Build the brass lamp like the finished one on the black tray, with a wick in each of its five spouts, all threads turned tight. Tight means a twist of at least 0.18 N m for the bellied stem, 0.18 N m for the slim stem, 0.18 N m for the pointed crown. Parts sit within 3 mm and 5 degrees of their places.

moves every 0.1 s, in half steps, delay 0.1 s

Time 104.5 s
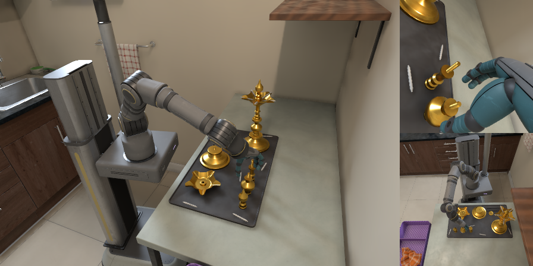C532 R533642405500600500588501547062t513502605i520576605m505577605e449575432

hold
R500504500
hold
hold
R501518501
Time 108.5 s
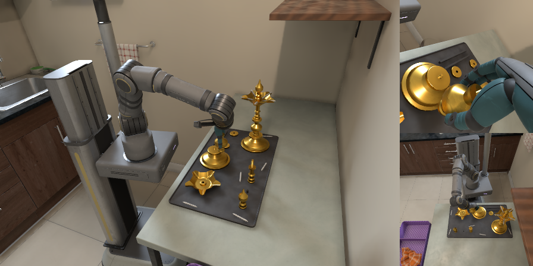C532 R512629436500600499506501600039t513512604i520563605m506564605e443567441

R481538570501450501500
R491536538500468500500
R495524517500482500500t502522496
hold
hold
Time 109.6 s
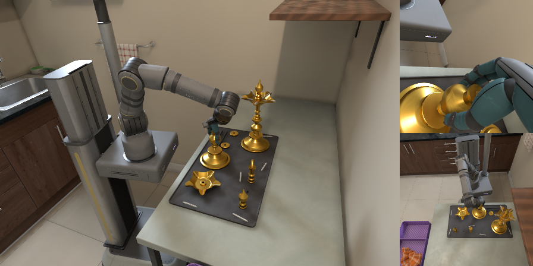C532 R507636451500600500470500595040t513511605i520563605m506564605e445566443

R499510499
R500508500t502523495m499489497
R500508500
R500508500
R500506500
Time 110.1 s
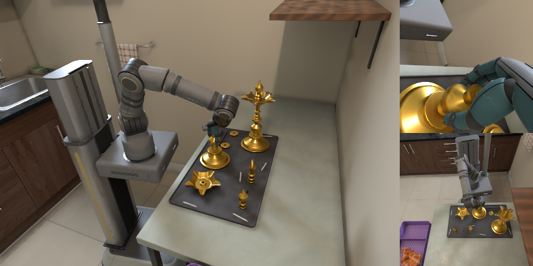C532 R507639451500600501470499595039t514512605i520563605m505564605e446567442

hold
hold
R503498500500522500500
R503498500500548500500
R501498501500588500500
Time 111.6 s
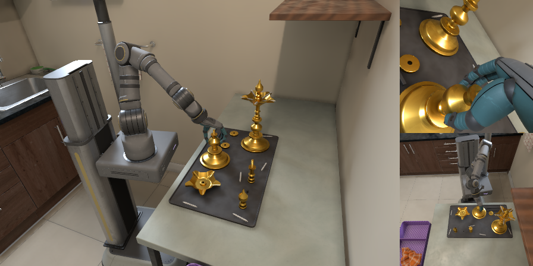C532 R508639451499600500599501485039t513512604i520563605m505564605e427564498

R500498500500648500500
R500500500499650501500e575676616
R497500500499642501500e568620559
R497500500499604501500e546560521
hold
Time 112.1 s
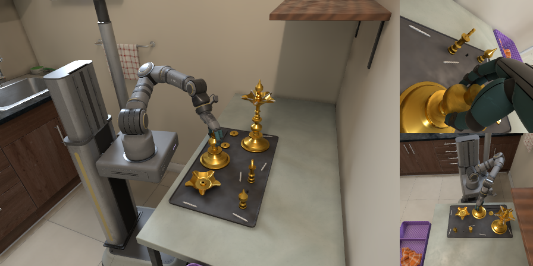C532 R508639451501600500530500405039t513512604i520564605m505564605e440598528

R499498501
hold
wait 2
Rt502531491i498483496m500483495
Rt503534489i498481495m500482494e507520507
Rt503536488i498479494m500480493e515536511
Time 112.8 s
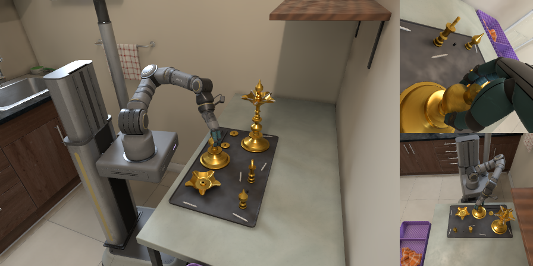C532 R507639451501600500521500402039t513513604i520563605m505564605e441599529

R499500501501496501500t501521496i499488498m500489497
R500500503501488501500t500502500i499499500m500499500e500514506
R500500503501462501500t500499500i499501500m499501500
R500500503501422501500t500498500i499502500m499501500
R500498503501386501500t500498500i500502500m500502500e422368446
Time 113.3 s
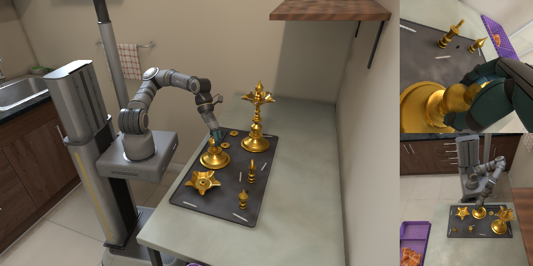C532 R508639451500600500539500408043t514511605i520566606m505567606e439599529

R500498503500364500500t500497500i500502500m500502500
R500500500499358499500t499497500i500504500m500503500e424324355
R500504497499358499500t499498500m501503500
R498506496499360501500t499500500i500502500m500502500e477378317
R498506496499360501500m501500500
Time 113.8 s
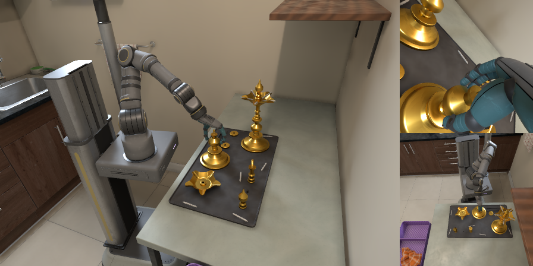C532 R507639452500600501598500482050t513508605i520570606m505571606e425565501

R500504497497358500500i500499500m500499500
R501502496499358499500
R501502496500358497500
R500500497501358499500
R500500497500358500500
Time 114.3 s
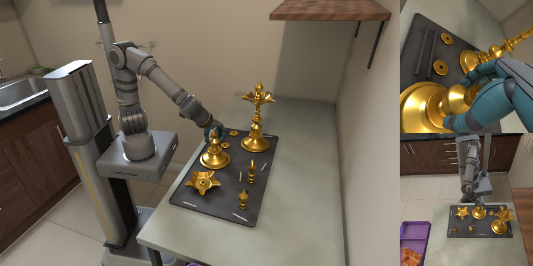C532 R507639451500600500566500575049t513508605i520569606m505570606e433558467

R499500499500358500500e559534366
R501500499500360500500
R500500497500360500500
R501500499500360500500t500501500
R501500499499360501500
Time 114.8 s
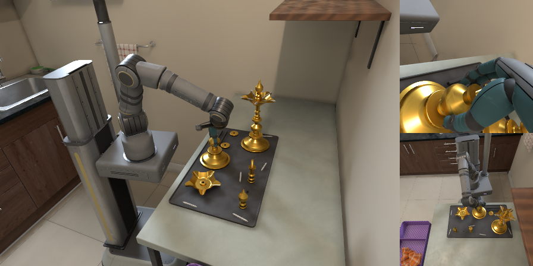C532 R507639451501600500469500595049t513508605i520569606m505570606e446566444

R501500499499362501500
R500500500499362501500
R500500500500382500500
R500498500500422500500
hold
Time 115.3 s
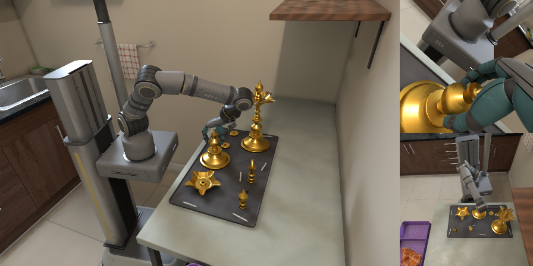C532 R507639451500600501406500534048t513509605i520569606m505570606e458573442

hold
hold
hold
R500500500500504500500t500505500i500496500m500495500
R499500499500508500500t500504500i500499500m500498500
R499500499500522500500t500501500i500499500m500498500
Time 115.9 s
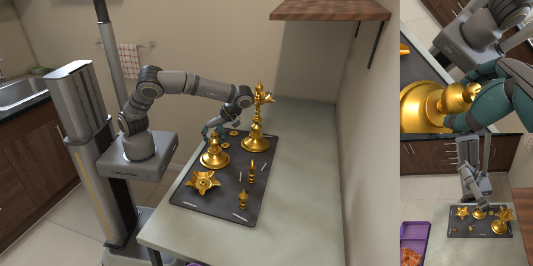C532 R507639451500600500405500531044t513511605i520567606m505567606e458573442

R499500499500540500500t500501500i500499500m500499500
R500500500500578500500t501506499i500496499m500497499
R500500500500612500500t501510499i499494499m500495499
R499500499500638500500t502512498m500495498
R499498499501648501500t502512499i499495500m500495499
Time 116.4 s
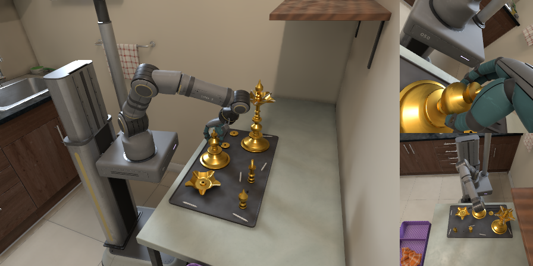C532 R507640451500600500437500578041t511511604i520565605m505565605e452570442

R499498499501652501500
R500498500501652501500t503513499
R500498500500652500500
R500500500500652500500t503511499i500496499m500497499
R499500501501652499500t503509499i500497499
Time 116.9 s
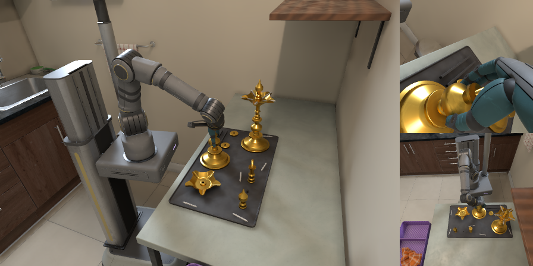C532 R508640451500600500540501592041t510511604i520565605m505564605e437560457

R497500500501652499500t503508500i500498500m500498500
R497500500500652500500i500498500e451510676
R497498500500652500500t505510499
R499500501500652500500i500497499m500497499e469556682
R500498503500652497500t505508499
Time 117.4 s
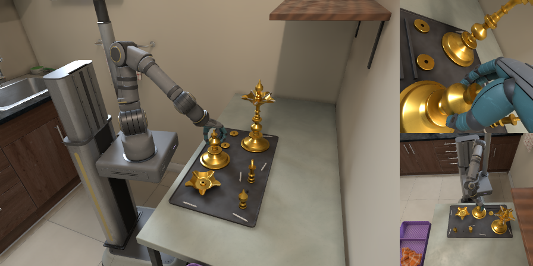C532 R507639451499600500598501517041t510512605i520566605m505565606e428559485

R501498501500652497500t505506499e519630699
R501500501499650499500
R501502499500652500500t504508500i499496500m500495499
R500506497500652503500t501508499i499495500m500493498e584654595
R498506496499654501500t501508499i499494500m500492498e582590535
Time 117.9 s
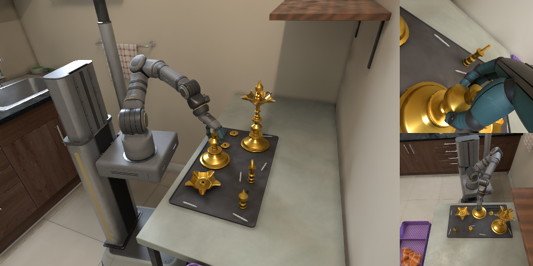C532 R508639452500600501552501415040t514514604i520566605m505567606e436592527

R497506497499646501500t500507499e579536497
R497504497497604500500t499506499m500494499
R497504497497556500500m500492499
Ri499495500m500493499
R497502500
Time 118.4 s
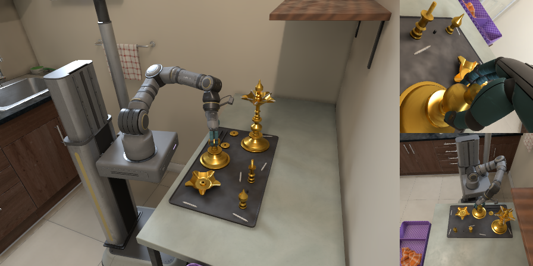C532 R508639451500600499487499401040t514513604i520565605m505566605e447598526

Rt497507499i500497499m500495499
Rt497505499m500496499
R500500497500500500500
Rt497504500i499497500
hold
hold
R500500497500500500500
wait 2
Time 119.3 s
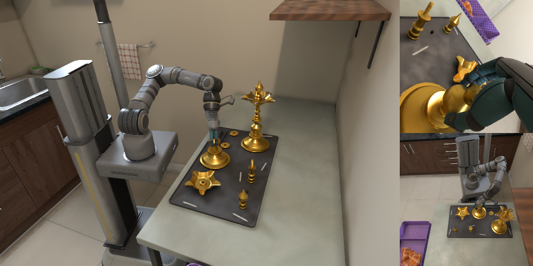C532 R508639451500600499486499401041t513512604i520564605m506566605e447598526

Rt497506499i500499500
hold
R499502499501494501500t499503500m500498500
R496502502504484501500t501500500i500499500m500499500
R496504502504456501500t501499500i500501500m500501500
R496502502503414500500t500498500i500502500m500502500
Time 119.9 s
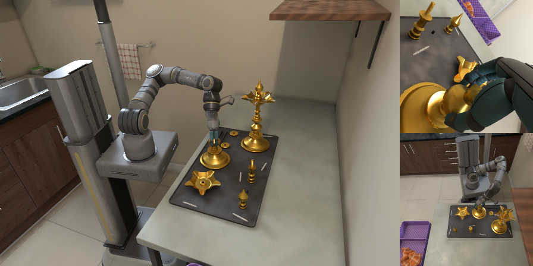C532 R508639451500600500491500400042t513511604i520565605m506566605e445596526

R499500501500376500500t499497500i500502500m500503500
R500498500499356499500i500502500e380364415
R501498501499350499500
R501500499499350499500
R500506497500352500500e434382293
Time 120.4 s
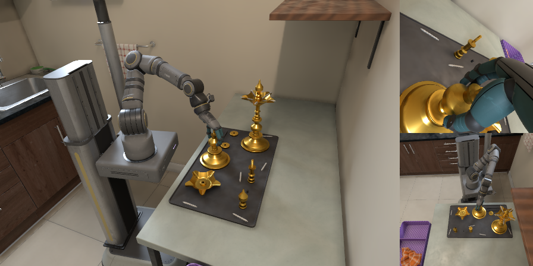C532 R507638452500600501572500431048t513509604i520569605m505570605e422569506

R498512493499354501500i500501500
R500512494499354501500
R501506496497352500500t500501500
R501502496499350499500
R501500496500350497500
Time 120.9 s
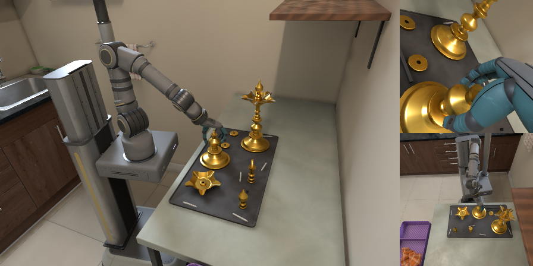C532 R507640452499600500595501530049t513509604i520569605m505570605e425558473

R500500497500350497500
R500500497501350499500
R499500499501350499500
R499500499500350500500
R499500499500350500500
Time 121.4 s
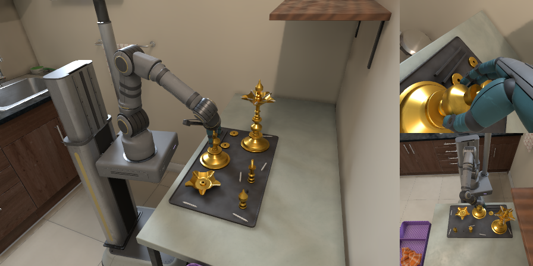C532 R507640451500600500517500599048t513509604i520569605m505570605e445562457

R500500500500350500500e575538461
R501500499500350500500
R501498499500350500500
R501498499500372500500
R500498500499418501500
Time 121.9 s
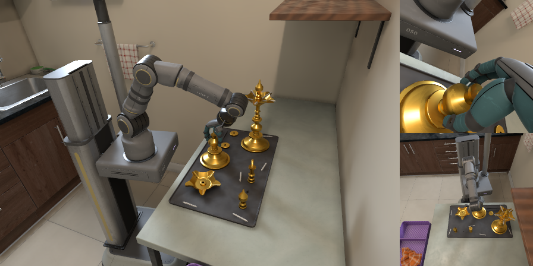C532 R507640451500600501420500560048t513509604i520569605m505570605e458568453

hold
hold
hold
hold
R500500500500502500500i500496500m500495500
R500500500500508500500t500505500i499498500m500498500
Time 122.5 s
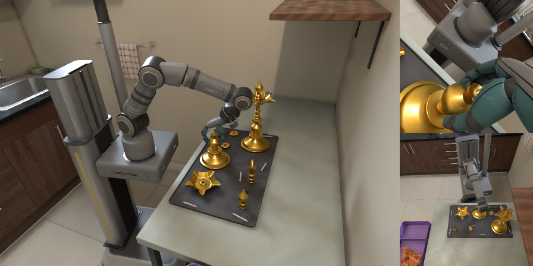C532 R507640451500600500408500538048t513509604i520569605m505570605e459569453

R500500500500522500500t500509500i499496500m500496499
R500498500500540500500t500512499i499496500m500497499
R499498499500576500500
R497500500500610500500t501513498i500495499m500495499
R497500500501636499500i500495499
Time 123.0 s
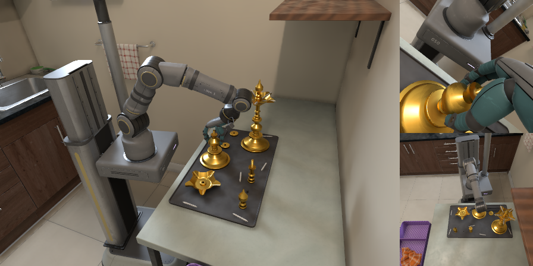C532 R507640451500600500422500563042t512511604i520566606m505566605e456567452

R499498501503646500500
R500498500503650500500t503513499
R500498500501650501500t504513499
R500498500500650500500
R499498501500650500500
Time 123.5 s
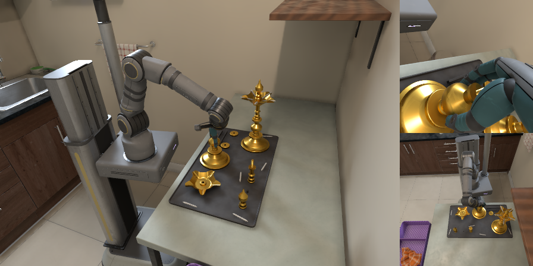C532 R507640451500600500515500599041t511511604i520565605m506565605e441560459

R499498501501650499500
R497498500501650499500
R499500501501648499500
R499500501501648499500
R499498501501644499500
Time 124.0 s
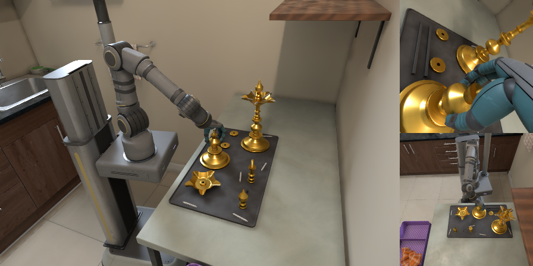C532 R507640451499600500594501534041t511512604i520565605m505566605e422558476

R501496501501640499500t505511499e473536634
R501496501500640497500
R503498500499644499500t504508499
R500502497499648501500t502507499i499496500m500496499e582630700
R498506496499650501500t501504499i499498500m500496499
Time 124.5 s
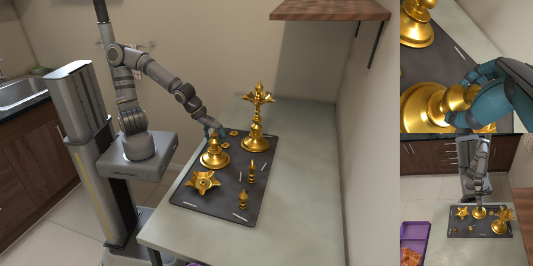C532 R507639452500600501578500438040t514514605i520566605m505567605e424572510

R498508496499650501500t500503500m500497500
R498508496499646501500m500495499
R497506497499610501500t499505500i499495500m500494499e599590529
R497506497500564500500t499507499m500493498
hold
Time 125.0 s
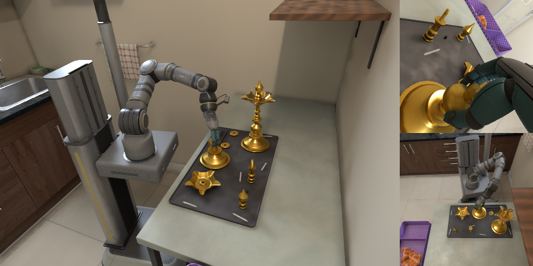C532 R508639451500600500492500400040t515514605i520566605m506567605e445596526

Rm499495499
Rt498507499
R497504500501500501500
hold
hold
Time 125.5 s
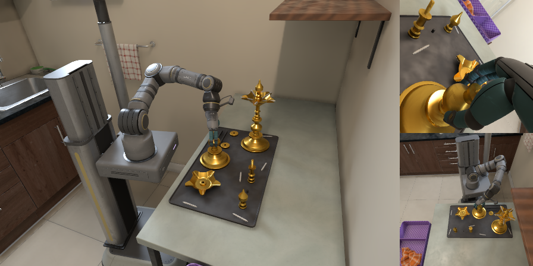C532 R507639451500600500486500401040t515514604i520566606m505566605e446596526

hold
R500500497500500500500t496506499i500496499m500495500
hold
hold
R499500499
hold
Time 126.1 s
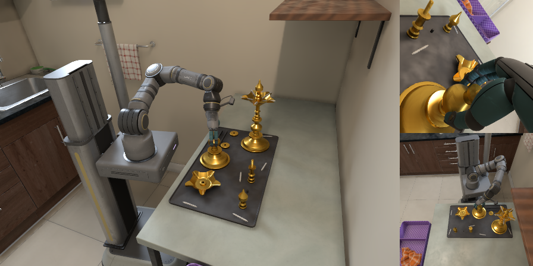C532 R508639451500600499485499401040t514513604i520565605m505566605e447596526

R500500497500500500500
hold
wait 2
R497502500503486500500t498505500i500499500m500498500
R496504502503470500500t500501500i500499500m500499500
R496504502503432500500t500499500i500501500m500501500
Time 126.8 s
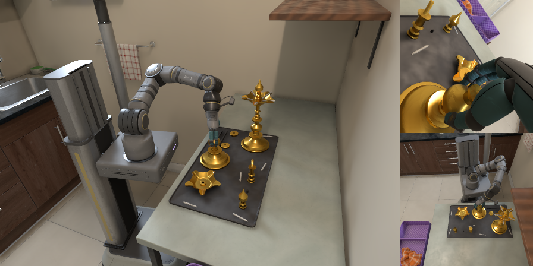C532 R507639451500600500490500400041t514512605i520565605m505566605e445595526

R497502500503394500500t500498500i500501500m500501500
R500500500501366499500t499498500i500502500m500502500e385382436
R500498500500354500500t499497500i500502500m500502500
R500500500499350499500t500498500m500502500
R499502499499352499500
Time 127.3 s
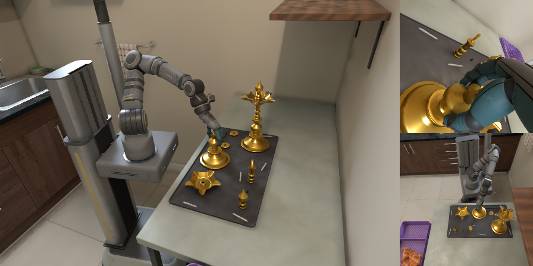C532 R507638452500600501571500430047t513509605i520569605m505569605e424572510

R498510496500356500500e448404298
R500514494499358501500e493440329
R500512494497358500500t499500500
R501504496499354499500
R501500496500352497500
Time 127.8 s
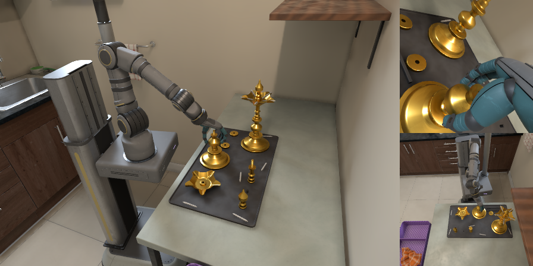C532 R507640452499600501597501526048t513509605i520569605m505570605e422558476

R501498496500352497500
R501500496500352497500
R500500497499352499500
R499500499500352500500
R499500499500354500500
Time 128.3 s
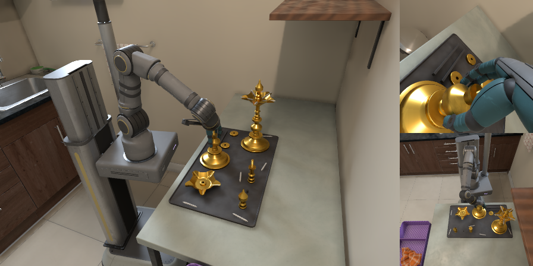C532 R507640451500600500523500597048t513509605i520569605m505570605e442561459

R500500500501354501500
R500500500500354500500
R500500500500354500500
R500500500500358500500
R501498499500396500500
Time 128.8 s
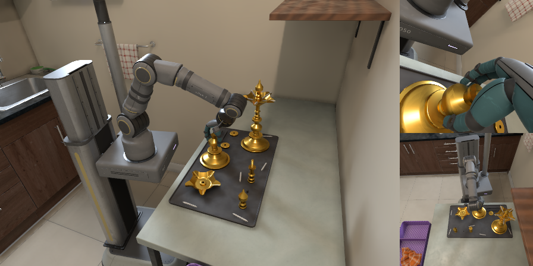C532 R507640451501600500426500567048t513509605i520569605m505570605e457567454

hold
R501498499499480501500i500501500
R499500499
hold
hold
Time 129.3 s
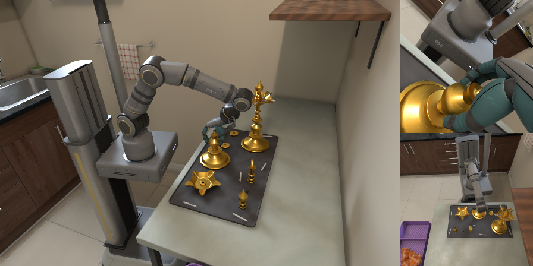C532 R507640451500600500411500546049t513509605i520570605m505570605e459569455

hold
R500500500501504499500t500502500i500498500m500498500
R501500499501508499500i500499500m500499500
R501500499500522500500t500506499i499497500m500497499
R499498499500540500500t500510499i499495500m500496499
R499500499500576500500t501511499m500495499
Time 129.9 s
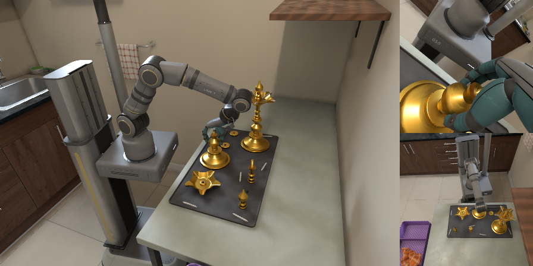C532 R507640451500600500417500555043t512511604i520567605m505567605e458568455

R499500499500608500500t501511499i500494500m500495500
R499498499500632500500t502512499
R500498500501642501500
R500498500503646500500t503512499m500496499
R500500500501646499500t504512499
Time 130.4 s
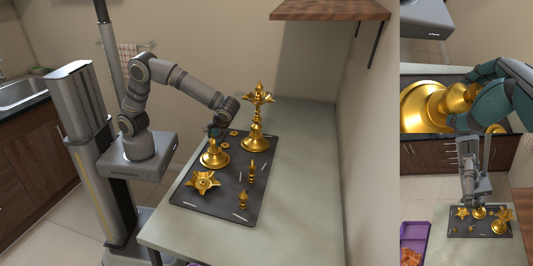C532 R507640451500600500479500598041t511512604i520566605m505566605e451565455

R499500499500646500500t504511499
R499500501500646500500m500497499
R499500499501646501500t504510499i499496499
R497498500501646499500
R499500501501646499500
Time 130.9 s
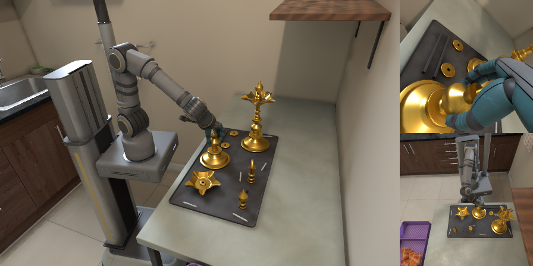C532 R507640451499600500575501567041t511512604i520566605m505566605e432558466

R499500501500646500500t504511499e420512595
R499498501500642500500t504512499i500495500m500495500
R500496503500638497500
R501496501500636497500t504510499i499493500m500494499e516556668
R501498501499640499500
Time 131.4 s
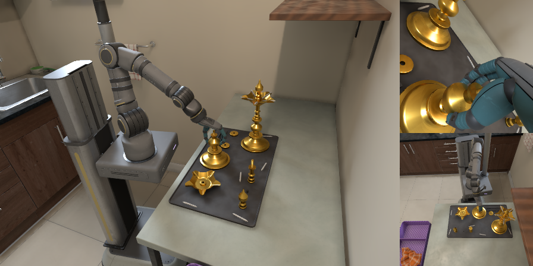C532 R507640451500600501592501462041t511514605i520567606m505567606e418563492

R501502499499644501500t504507499i499495499m500495498
R501506499499646501500t504505499m500496499
R500506497499646501500i500496499
R500506497499644501500i500495499m500495499
R499506499499610501500t502509499i499493499m500494498e599588535
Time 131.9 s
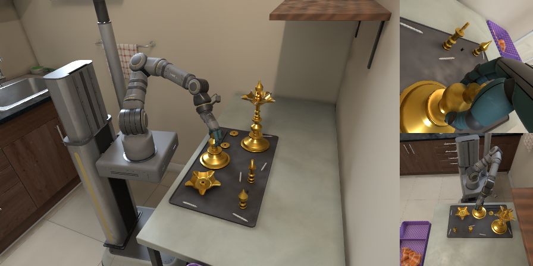C532 R507640451501600501525501403041t513513604i520567605m505567605e433583521

R499504499499564501500t501510499m500494499
R500504500
hold
Rt500510499
hold
R501500499500500500500
hold
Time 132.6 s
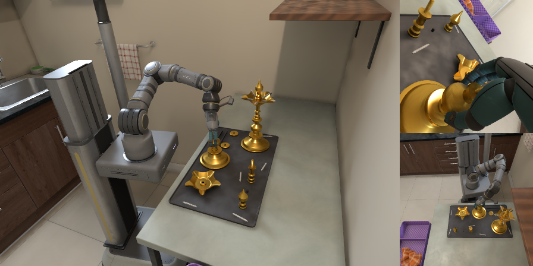C532 R507640451500600500486500401041t513513604i519566605m505566605e445594525

hold
hold
R501500499
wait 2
Rt499510499i500494500
Rt499508499i500495500m500496499
R500502497500492500500t500503500i500498500m500498500
R499504499501478501500t501500500i499500500m500501500
R500504500501440501500t501499500i500501500
R501502499500400500500t500498500i500502500m500502500
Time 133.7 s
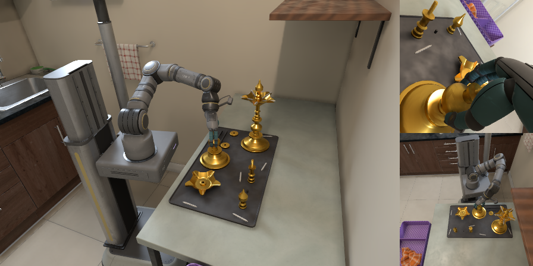C532 R507640451500600501498501400043t514512604i519568605m505568605e442591525

R501500499500368500500t500498500i500502500m500502500
R501498499499356499500
R499500499499358499500i500500499m500501500e399366345
R500502497499362499500t500498500
R500506497499366501500t499499500i501500500
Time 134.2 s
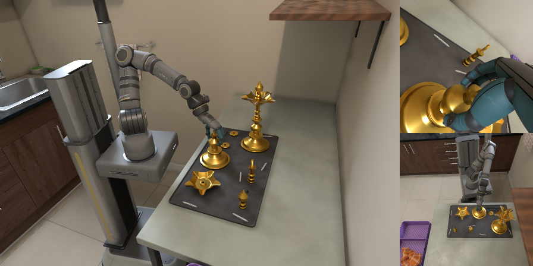C532 R507639452501600501582500443046t514510604i520569605m505569605e420566501

R500510497499366501500t499499500i500501501
R498510496499364501500m501500500
R501506496499360499500
R501500496499356499500
R501498496498352496500
